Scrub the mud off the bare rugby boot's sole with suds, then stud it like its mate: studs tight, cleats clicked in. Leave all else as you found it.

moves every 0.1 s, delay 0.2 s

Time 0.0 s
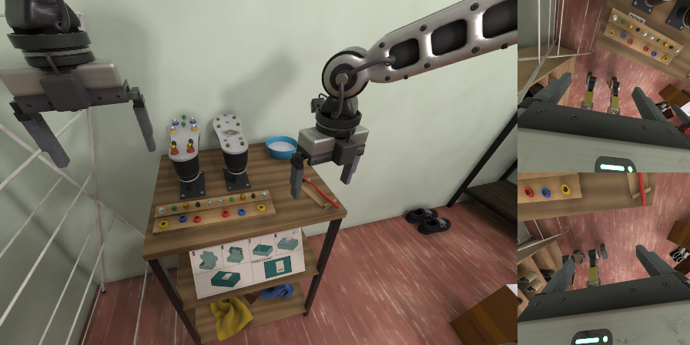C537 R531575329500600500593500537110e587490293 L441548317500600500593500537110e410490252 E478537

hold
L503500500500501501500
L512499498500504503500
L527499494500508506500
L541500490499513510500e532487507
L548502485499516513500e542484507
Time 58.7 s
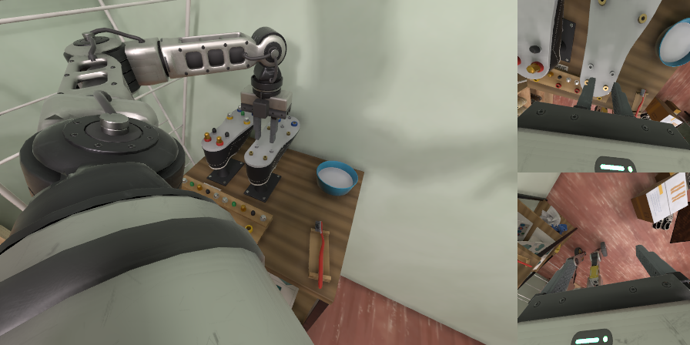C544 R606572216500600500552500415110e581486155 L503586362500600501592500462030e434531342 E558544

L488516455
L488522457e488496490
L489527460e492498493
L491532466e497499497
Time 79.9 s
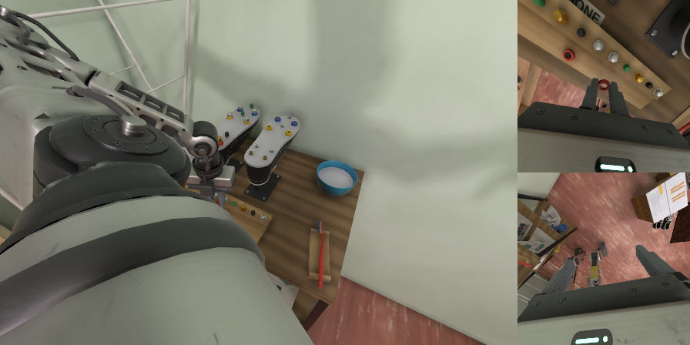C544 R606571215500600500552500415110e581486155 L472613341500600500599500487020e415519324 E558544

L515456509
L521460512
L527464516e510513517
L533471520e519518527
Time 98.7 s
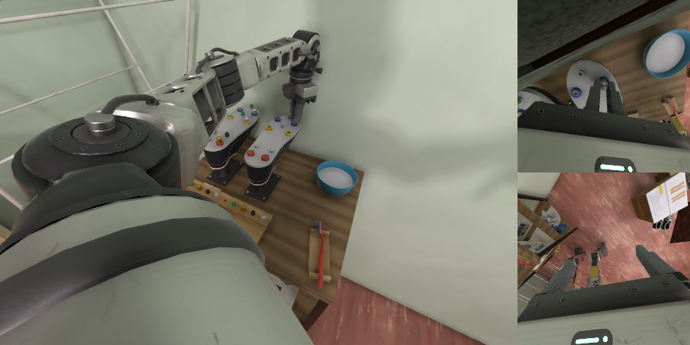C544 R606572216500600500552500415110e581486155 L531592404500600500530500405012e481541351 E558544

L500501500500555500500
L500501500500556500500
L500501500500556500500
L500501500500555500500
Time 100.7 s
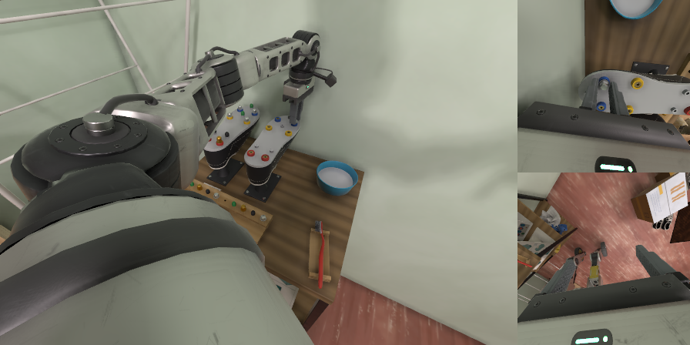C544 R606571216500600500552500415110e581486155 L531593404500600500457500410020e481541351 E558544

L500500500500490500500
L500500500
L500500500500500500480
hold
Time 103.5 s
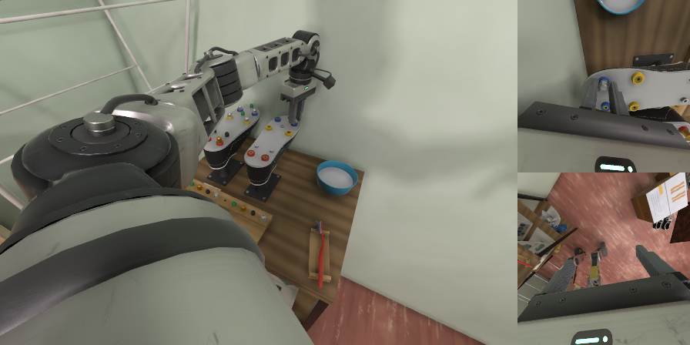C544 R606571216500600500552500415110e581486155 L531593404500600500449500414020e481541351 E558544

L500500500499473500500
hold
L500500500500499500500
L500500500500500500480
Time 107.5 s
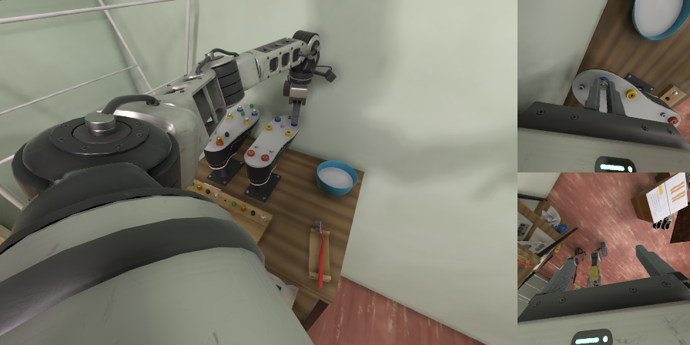C544 R606571216500600500552500415110e581486155 L531593404500600500460500408012e481541351 E558544

L500500500500544500500
L500500501500544500500
L500500501500542500500
L500500501500528500500
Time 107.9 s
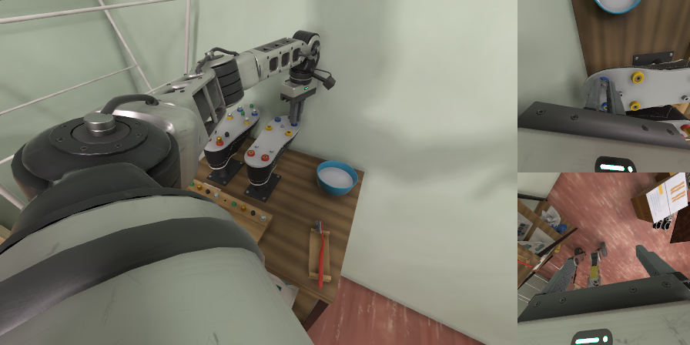C544 R606571216500600500552500415110e581486155 L531593404500600500416500446012e481541351 E558544

L500500501500512500510
L500500501500503500508
hold
hold
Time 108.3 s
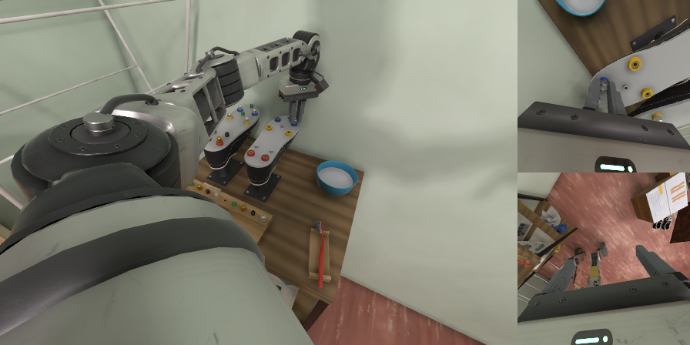C544 R606571216500600500552500415110e581486155 L531593404500600500405500470021e481540351 E558544

hold
hold
L500500500500481500500
L500500500500461500500
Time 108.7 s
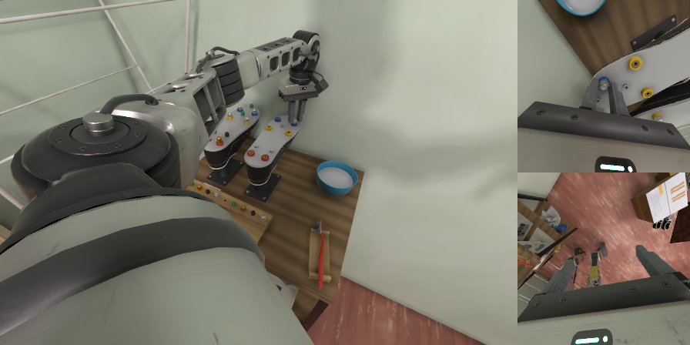C544 R606571216500600500552500415110e581486155 L531593404500600500405500469020e481540351 E558544

L500500499500454500500
L500500499500454500500
L500500500500454500500
L500500500500458500500
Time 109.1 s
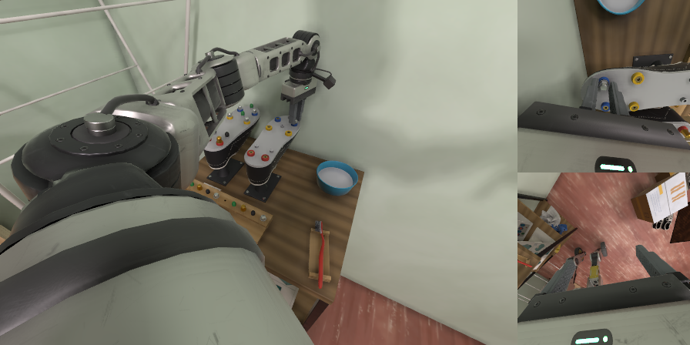C544 R606571216500600500552500415110e581486155 L531593404500600500442500419020e481541351 E558544

L500500500500474500500
L500500500500491500500
hold
L500500500500500500480
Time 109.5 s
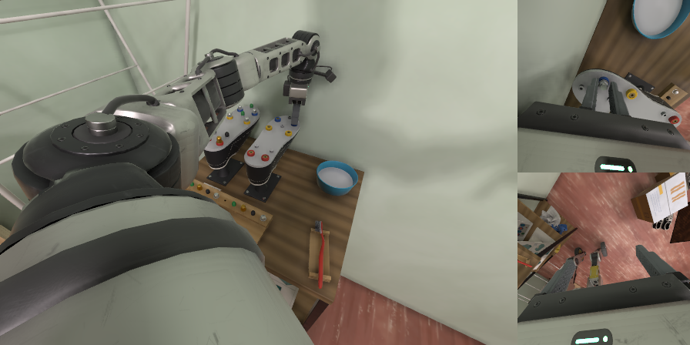C544 R606571216500600500552500415110e581486155 L531593404500600500479500402020e481541351 E558544

hold
hold
hold
hold
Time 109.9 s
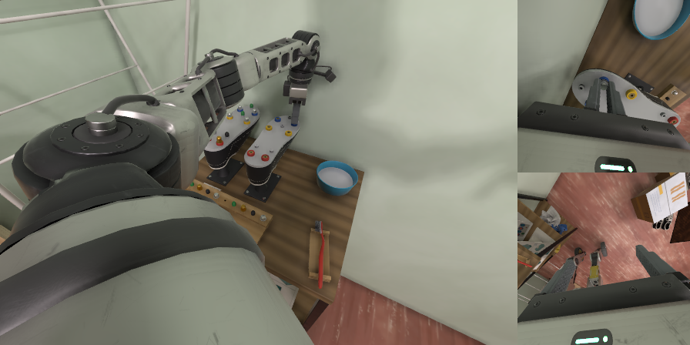C544 R606571216500600500552500415110e581486155 L531593404500600500479500402012e481541351 E558544

hold
L500500500500519500500
L500500500500538500500
L500500500500544500500
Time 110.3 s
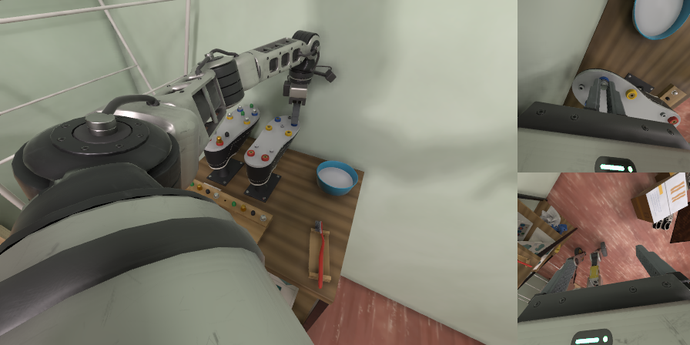C544 R606571216500600500552500415110e581486155 L531593404500600500468500405012e481541351 E558544

L500500500500544500500
L500500500500544500500
L500500500500542500500
L500500500500528500500
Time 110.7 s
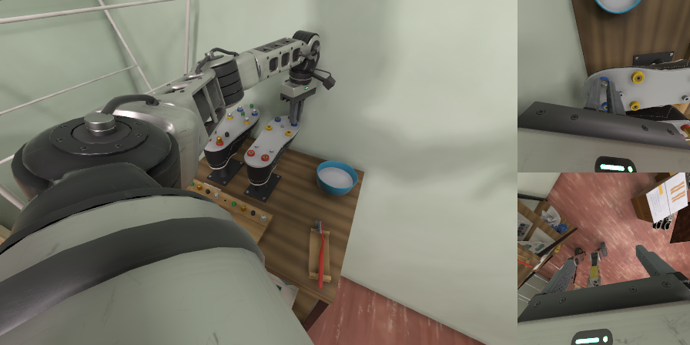C544 R606571216500600500552500415110e581486155 L531593404500600500412500452012e481541351 E558544

L500500500500512500510
L500500500500503500508
hold
L500500500500500500500
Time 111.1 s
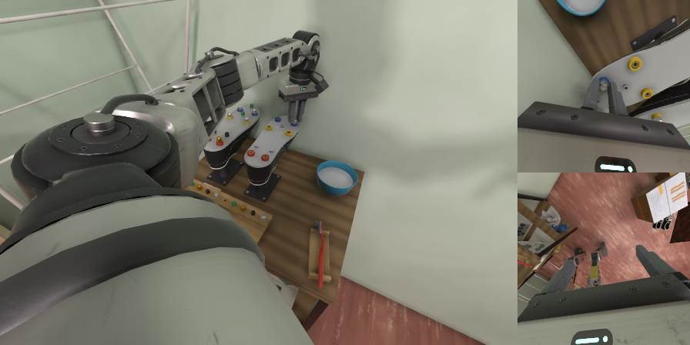C544 R606571216500600500552500415110e581486155 L531593404500600500405500469020e481541351 E558544

hold
hold
L500500500500481500500
L500500500500461500500
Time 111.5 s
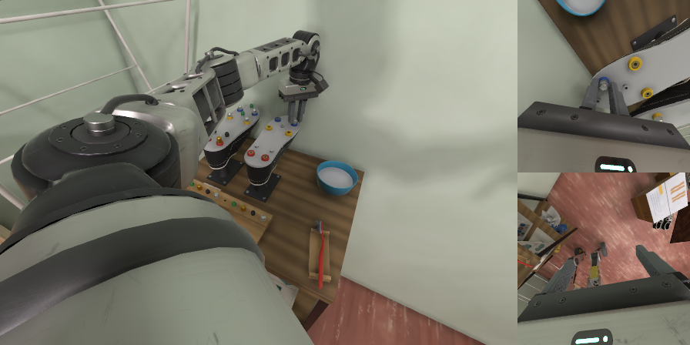C544 R606571216500600500552500415110e581486155 L531593404500600500406500466020e481541351 E558544

L500500500500454500500
L500500500500454500500
L500500500500454500500
L500500500500458500500
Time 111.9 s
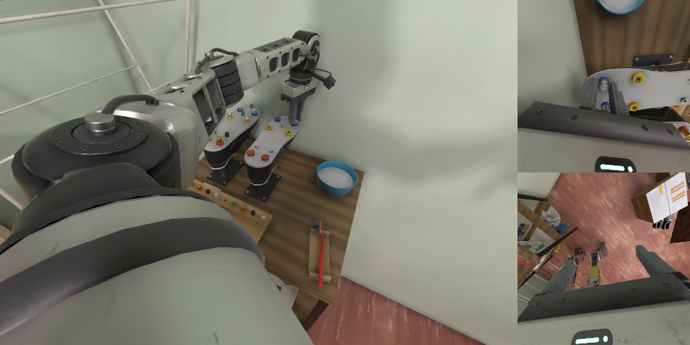C544 R606571216500600500552500415110e581486155 L531593404500600500442500419020e481541351 E558544

L500500500500474500500
L500500500500491500500
hold
L500500500500500500480
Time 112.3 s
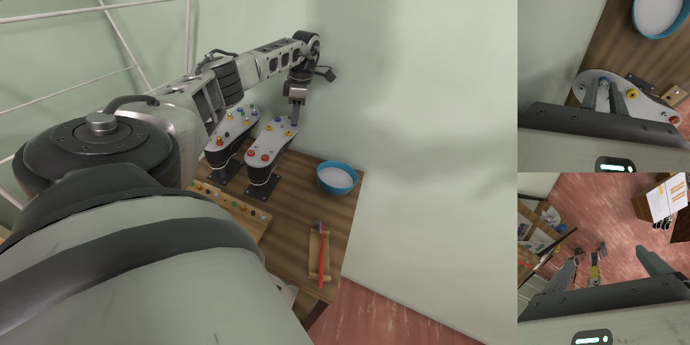C544 R606571216500600500552500415110e581486155 L531593404500600500479500402020e481541351 E558544

hold
hold
hold
hold
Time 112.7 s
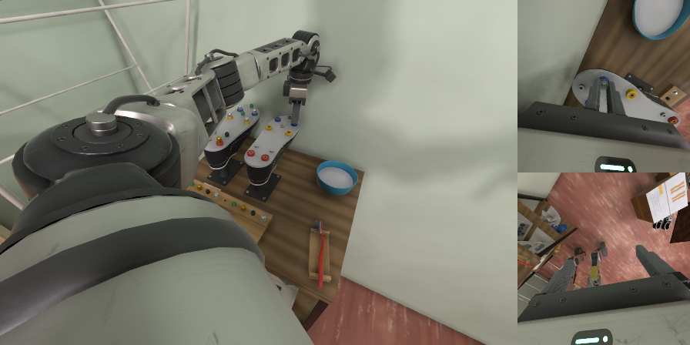C544 R606571216500600500552500415110e581486155 L531593404500600500479500402012e481541351 E558544

hold
L500500500500519500500
L500500500500538500500
L500500500500544500500
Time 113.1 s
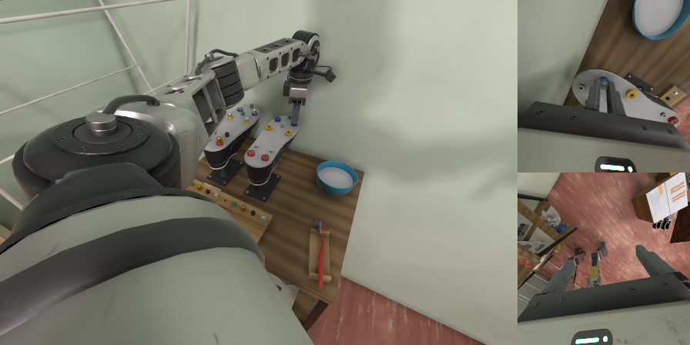C544 R606571216500600500552500415110e581486155 L531593404500600500460500408012e481541351 E558544

L500500500500544500500
L500500500500544500500
L500500500500542500500
L500500500500528500500
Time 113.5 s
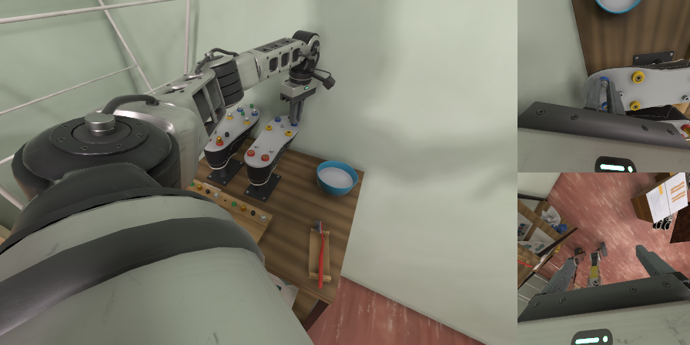C544 R606571216500600500552500415110e581486155 L531593404500600500416500446012e481541351 E558544

L500500500500512500510
L500500500500503500508
hold
hold
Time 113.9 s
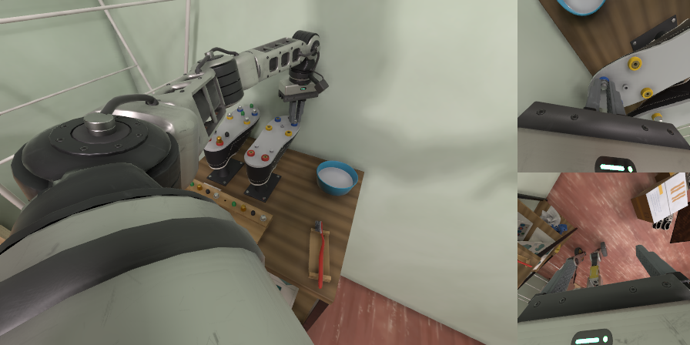C544 R606571216500600500552500415110e581486155 L531593404500600500405500469020e481541351 E558544

hold
hold
L500500500500481500500
L500500500500461500500
